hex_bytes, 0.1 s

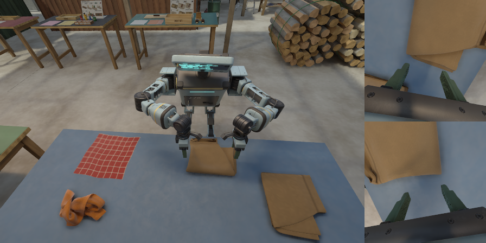R -12 800 542, 4 100 -8, -6 -8 -100, 69. L 267 795 525, -1 100 -9, 7 9 99, 69. Base. Camera 1736, -3 72 69, 100 4 0

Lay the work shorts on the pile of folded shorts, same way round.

82A85C87782881380466C81C7A18677CE79D807669800800800
